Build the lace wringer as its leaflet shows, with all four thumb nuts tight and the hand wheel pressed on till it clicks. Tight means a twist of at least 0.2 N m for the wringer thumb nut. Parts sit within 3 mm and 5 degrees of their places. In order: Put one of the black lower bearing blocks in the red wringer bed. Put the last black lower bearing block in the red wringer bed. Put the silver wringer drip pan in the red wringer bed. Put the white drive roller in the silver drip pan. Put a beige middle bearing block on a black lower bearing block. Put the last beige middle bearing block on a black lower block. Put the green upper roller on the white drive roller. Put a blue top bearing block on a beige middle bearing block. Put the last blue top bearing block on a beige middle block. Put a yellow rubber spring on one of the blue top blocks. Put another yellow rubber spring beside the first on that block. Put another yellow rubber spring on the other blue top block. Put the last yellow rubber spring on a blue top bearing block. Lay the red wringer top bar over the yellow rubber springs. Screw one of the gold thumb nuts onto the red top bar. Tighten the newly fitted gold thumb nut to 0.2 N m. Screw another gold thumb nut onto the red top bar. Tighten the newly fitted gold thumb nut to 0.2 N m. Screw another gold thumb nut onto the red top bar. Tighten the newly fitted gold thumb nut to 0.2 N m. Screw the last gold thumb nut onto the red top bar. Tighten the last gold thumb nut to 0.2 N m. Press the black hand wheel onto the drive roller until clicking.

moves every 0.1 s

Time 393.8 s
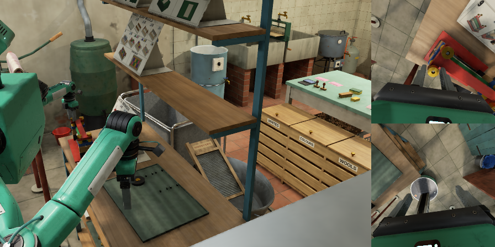C526 R460655454500600500506500400110e416639381 L324735746501600500582499443034e302673656

L499499499500447501500e506507498
L499499499501447500500
L499499499500446500500
L500499499500447500500
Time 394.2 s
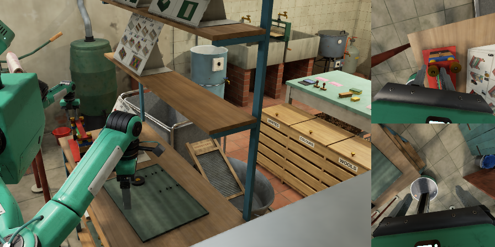C526 R460655454500600500506500400110e416639381 L324735746500600500598500521034e305676655

L500498499500447500500
L499498499500447500500
L499499499500447501500
L499499499500447501500
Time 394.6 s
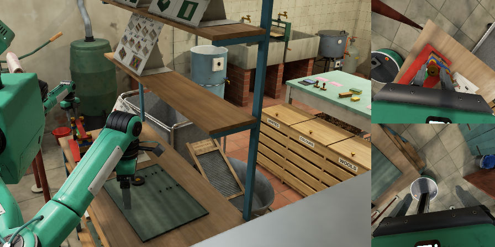C526 R460655454500600500506500400110e416639381 L324735746500600500551500586034e311681654

L499499499501447500500
L499499499501447500500
L499498499500447500500e513506500
L500498499500447500500
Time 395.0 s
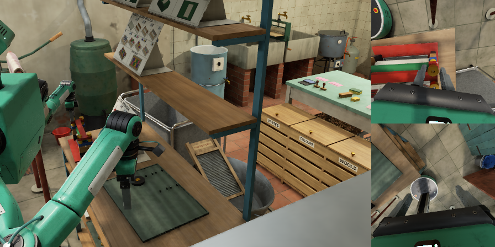C526 R460655454500600500506500400110e416639381 L324735746501600500472500596034e317685653

L499499499500449501500
L499499499500462501500
L500499499500478500466
L499499499500495500500
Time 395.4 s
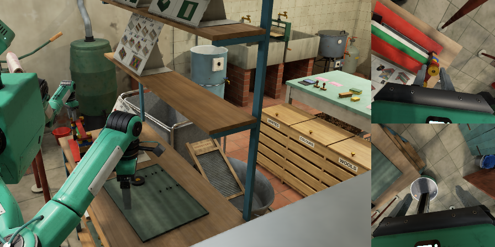C526 R460656454500600500506500400110e416639381 L324735746500600500424500565025e322687653

L499499499500510500500
L499499499500529500500
L499499499500544500500
L499499499500550500500e482493500
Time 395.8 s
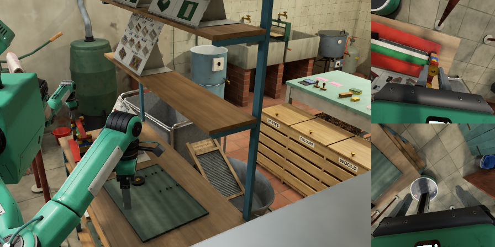C526 R460656454500600500506500400110e416639381 L324735746500600500454500589024e319686653

L499499499500551500500
L498499499500551500500
L498499499500551500500
L499499500500550499500
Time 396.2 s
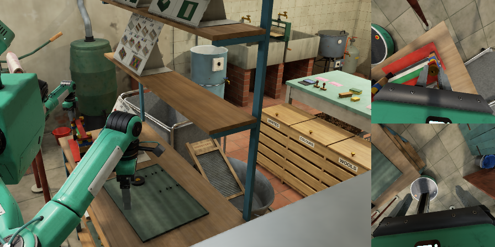C526 R460656454500600500506500400110e416640381 L324735746500600500531500595024e312682654

L499499500500550499500
L499499500500551500500
L499499500500551500500
L499499500500551500500
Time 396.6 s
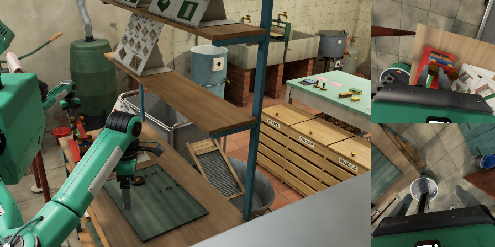C526 R460655454500600500506500400110e416640381 L324735746500600500589500546024e307678654

L499499501500551500500
L499499501500551500500
L499499501500551500500
L499499501500551500500
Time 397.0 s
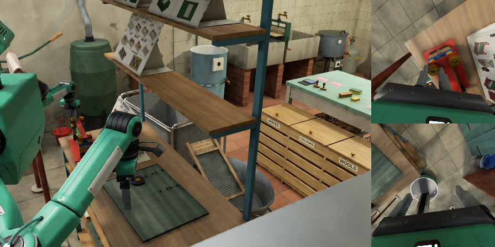C526 R460656454500600500506500400110e416640381 L324735746500600500595500469024e303674655

L500499501500550500500
L500499500500551500500
L500499500500551500500
L500499500500551500500
